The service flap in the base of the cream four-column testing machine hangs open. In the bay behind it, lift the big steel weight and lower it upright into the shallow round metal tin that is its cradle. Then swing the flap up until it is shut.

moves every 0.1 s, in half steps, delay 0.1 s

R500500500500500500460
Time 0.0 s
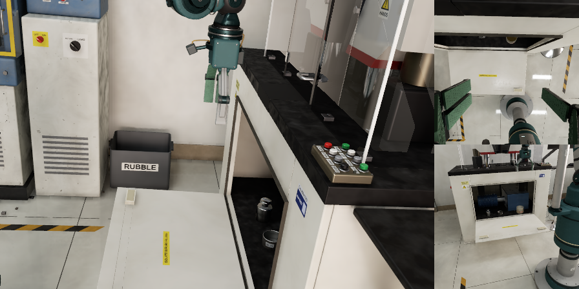C524 R512602530500600500511500401164e383450480

R499512511499500498460
R499528528501500497460
R499548547502498495500
R500564561502496493460
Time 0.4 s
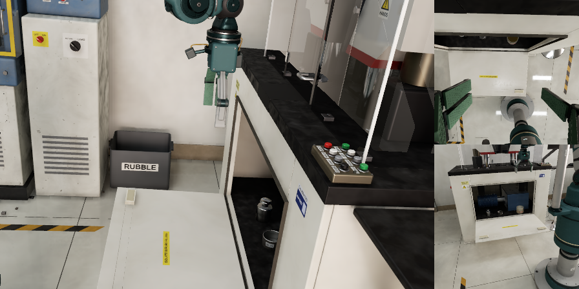C524 R512608536502600500511500401147e386451483

R501572570503496490460
R499574572503498490467
R500574574503498490500
R500576574503496490500
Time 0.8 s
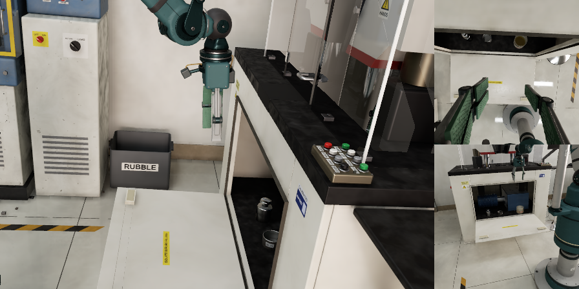C524 R512623550509600501513500401092e393454490

R500574574505496490500
R500574574506498492500
R499574572506498492500
R500576574504496492500
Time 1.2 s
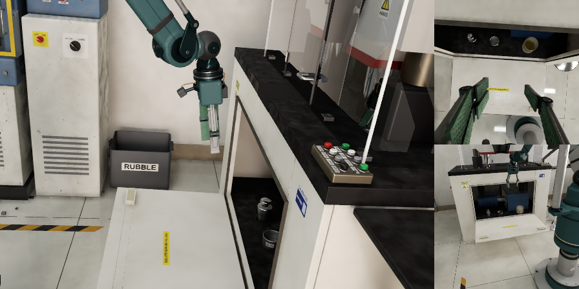C524 R512643568517598503515500401092e406462505

R498574575504496492500
R500574574503496490500
R501574571503496490500
R504576575504498492500
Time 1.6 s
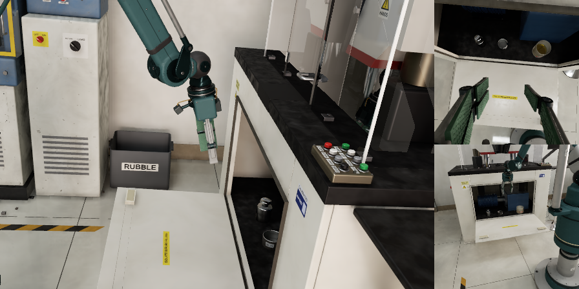C524 R512660585525597504518500402092e416472520

R508574573506498492500
R512576572505496490500
R516574571503496490500
R520574571504496492500
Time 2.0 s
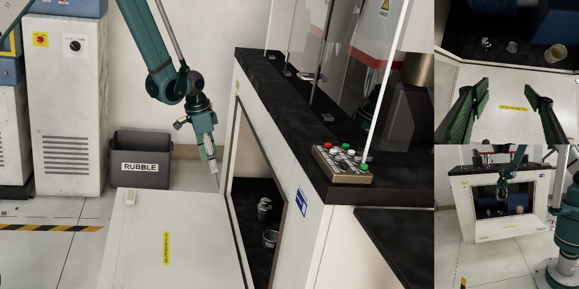C524 R515678602532594507520501402092e424486535

R526574569504496492500
R532574569503496490500
R538572567503496490500
R543570563503498490500
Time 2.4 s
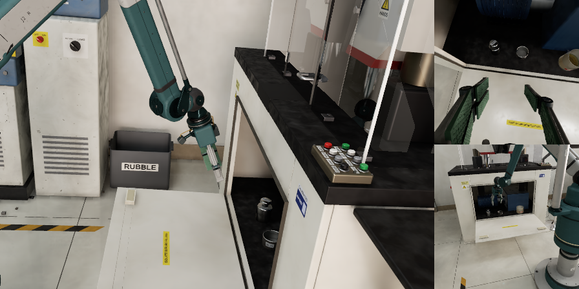C524 R521692615537592509522501403092e430498546

R551568561505498490500
R558566558504496488500
R565562554502496489500
R570558550503496490500
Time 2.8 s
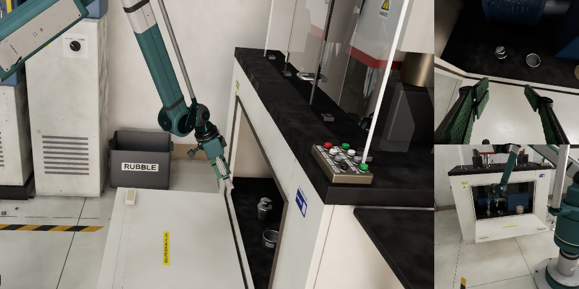C524 R535710630545589511524500403092e439521559

R579554545503496490500
R586550540505496490500
R588544533505496490500
R588538527503498490500
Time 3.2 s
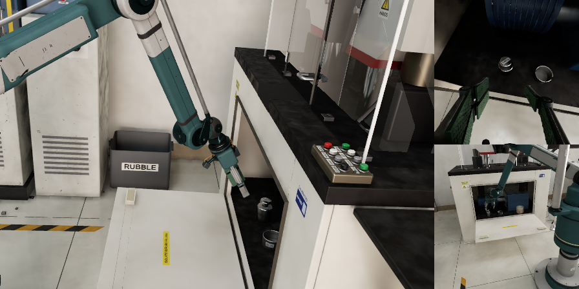C524 R553721639550586514526500404092e447539563

R575528521503498490500
R555518513504498492500
R534508505
hold
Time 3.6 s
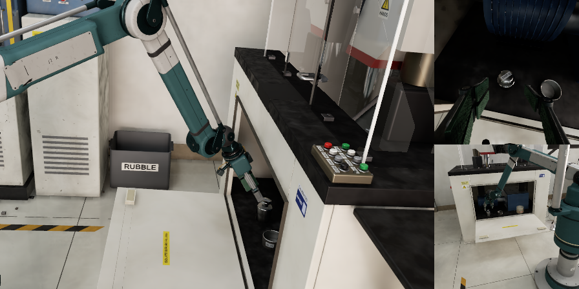C524 R565727643553584515527500404092e452549563

hold
hold
R504502499
R512514504
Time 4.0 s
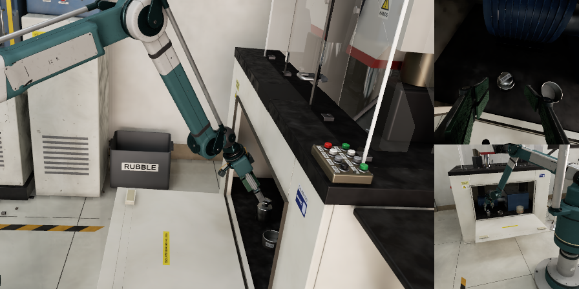C524 R566726643553583515527500404092e452549563

R522530507
R527542510
R529544509
R529546509
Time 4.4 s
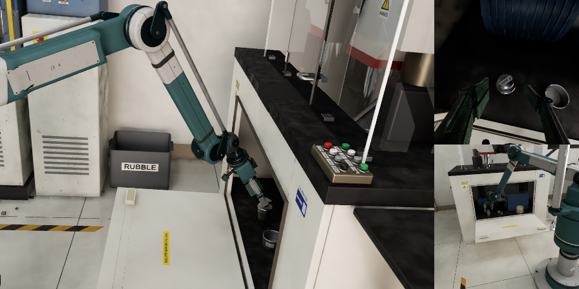C524 R571734645553583515527500404092e454556564

R529542509
R524536509
R517530507
R508516506
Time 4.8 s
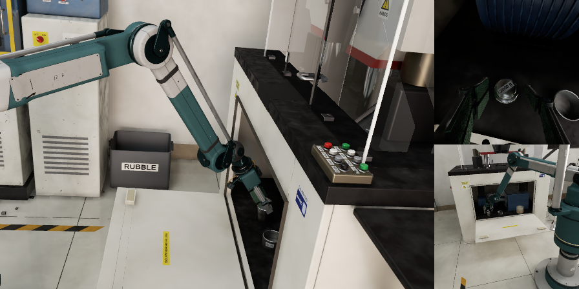C524 R577743646553583515527500404092e457568564

R503504501
hold
R500500500500498500460
R500500500500500500460
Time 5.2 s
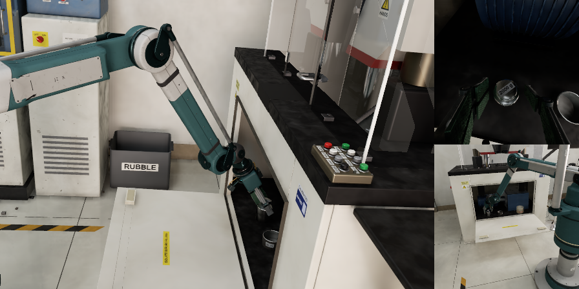C524 R577744647553583515528500404092e458571564

R500500500500500500460
hold
hold
R500500500500500500460
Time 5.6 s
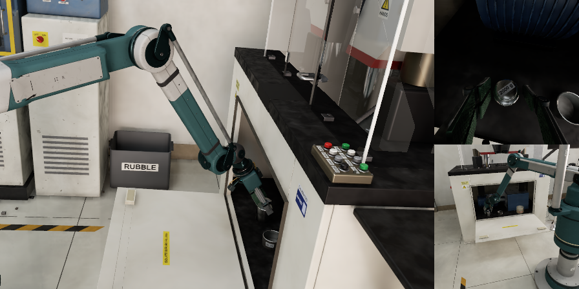C524 R577744647553583516528500404066e458571564

R500500500500500500460
R500500500500500500490
R500498500500500500490
R501490496500500500490
R501478491
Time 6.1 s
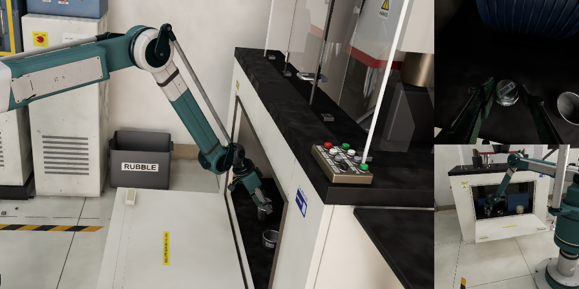C524 R577744647553583516528500404065e458570564

R502460482
R500442477
R499424460501500497500
R502428444
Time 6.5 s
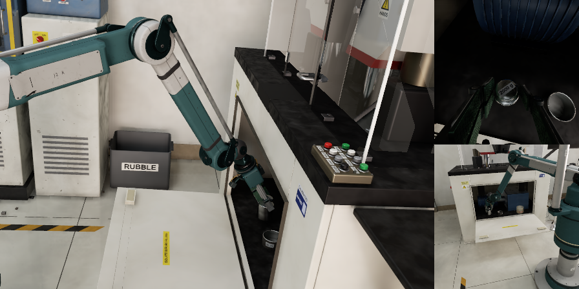C524 R578734641553583516528500404065e458560561

R504448431
R506470426
R507482422
R507492422
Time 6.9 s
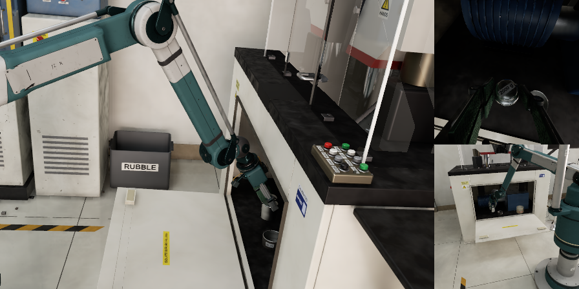C524 R579728625554583517528501404065e461550553

R507498422
R506498424
R504496433
R504496444
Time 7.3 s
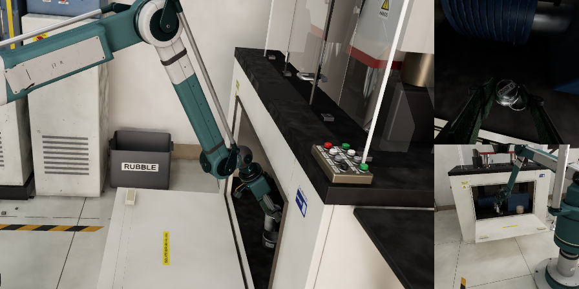C524 R581730609554583517528501404065e466547546

R501494460
R500492475
R498490488
hold
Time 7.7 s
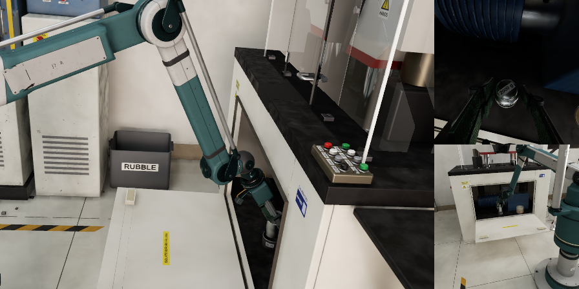C524 R582731602553583516528500404065e467547543

hold
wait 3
R496486501
hold
hold
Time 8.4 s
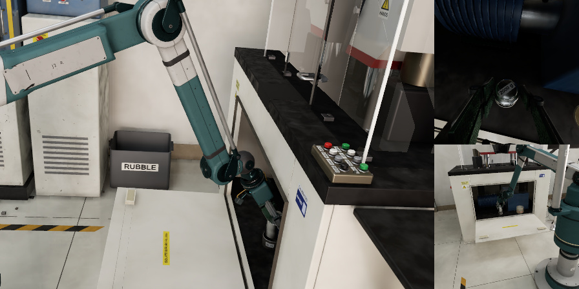C524 R582731602553583516528500404065e467547543

hold
R497500499
R497510499
R497516499
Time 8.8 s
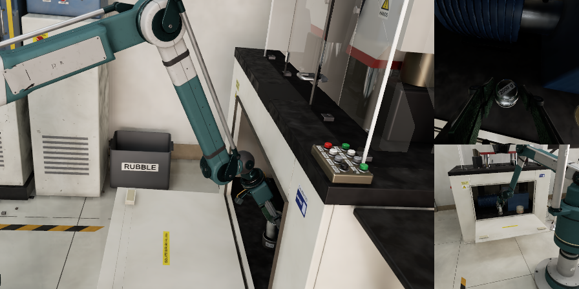C524 R582733603553583516528500404065e468549543

R496516499
R497518499
R497516499
R496514499
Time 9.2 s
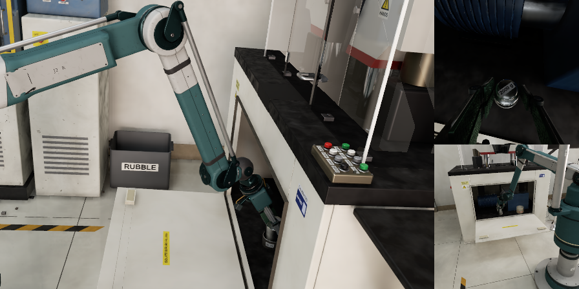C524 R582739603554583516528500404065e469554544

R496512499
R497502499
hold
hold
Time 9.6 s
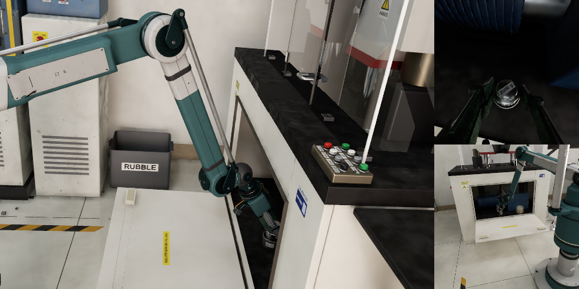C524 R582743603554583516528500404065e470557545

R500500500500500500520
hold
hold
hold
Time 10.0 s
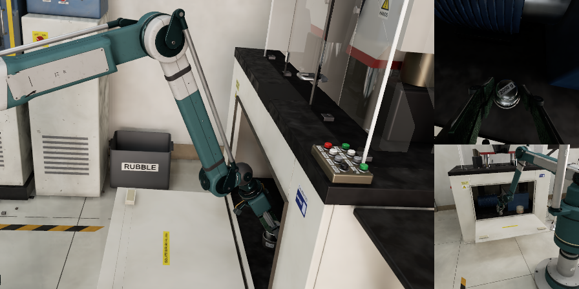C524 R582743603554583516528500404065e470557545

hold
hold
hold
hold
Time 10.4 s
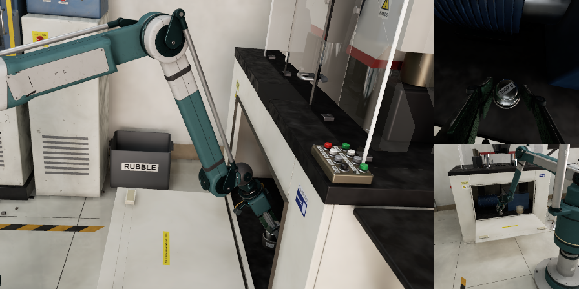C524 R582743603554583516528500404086e470557545

R497498499
R486480496
R473460495
R454444497
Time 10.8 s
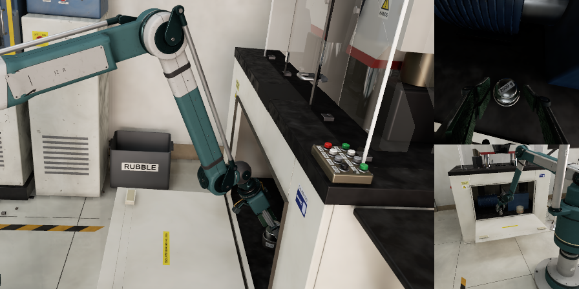C524 R580740602554583516528500404086e469555544

R439442502500502500500
R423458522500506500500
R416486544498508501460
R409498556497510499460
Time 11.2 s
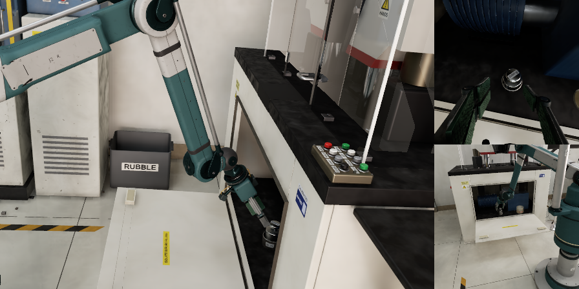C524 R565730605554583515526501403086e462541547

R410500558497510499460
R408498559498510501500
R408498557500512500500
R406496553500512500460
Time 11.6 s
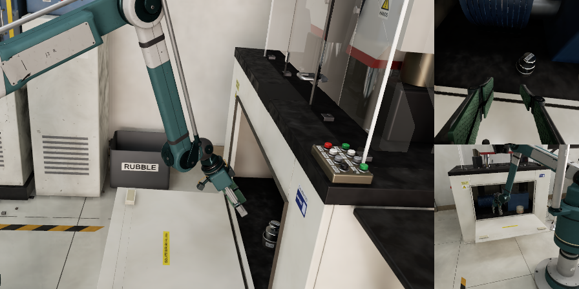C524 R542729619557581510517500401048e448538563

R406498551498512501460
R403500550499512503460
R404502548501512502460
R402502542500510500469
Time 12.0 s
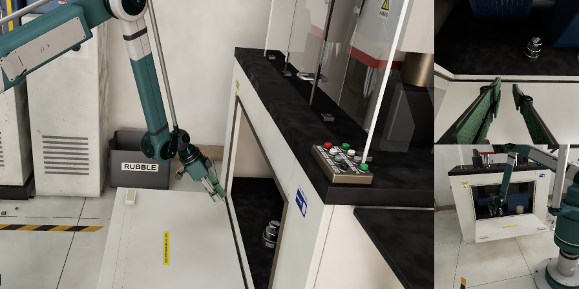C524 R520728630558581504507500400011e434537574

R400504541498510501500
R399504539498512501500
R399504539500512500500
R400506536500510500500
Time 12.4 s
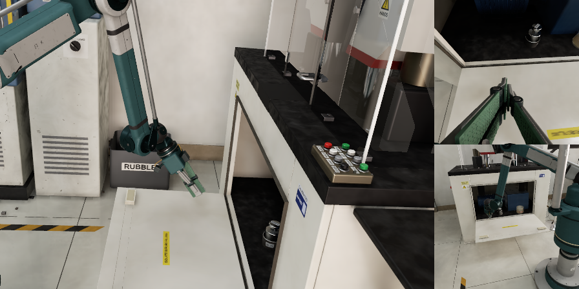C524 R498729639560580500499500400000e420537584

R399506533499510503500
R397508531499510503500
R396508529498512501500
R395510528498512501500
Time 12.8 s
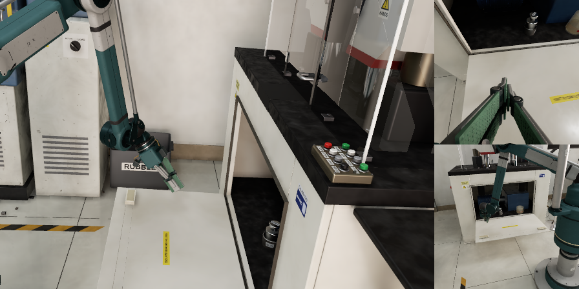C524 R475730645560580495491500400000e404538593

R395508526498510501500
R396510525501510502500
R396510523501510502500
R395512521498510501500
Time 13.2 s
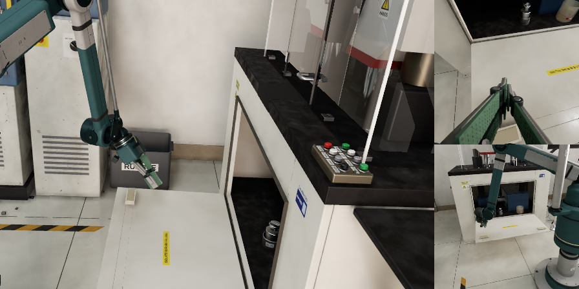C524 R451732651560579491484501401000e388540599

R395512521498510501500
R395514519499510503500
R394514517499510503500
R394514517498512501500
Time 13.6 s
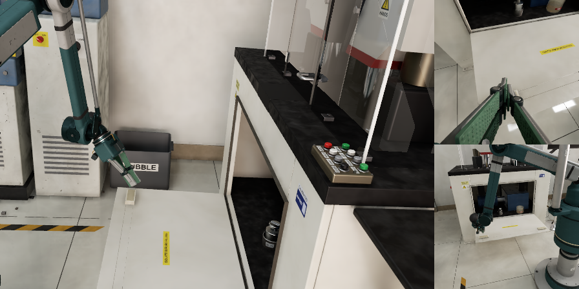C524 R428735655560579486477501403000e372543604

R395514515498512501500
R397524514499510503500
R405538513499508503500
R430560511499506503500
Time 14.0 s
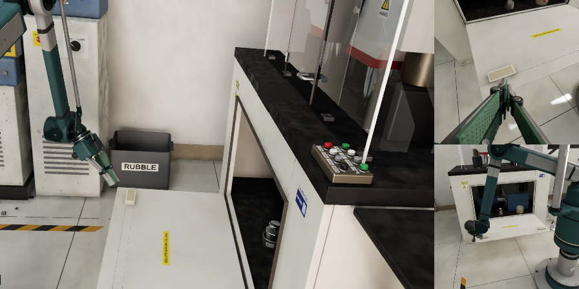C524 R405740658560578482470501405000e357549608

R458576508501506502500
R487584505
R504582501
R521566499499500504500
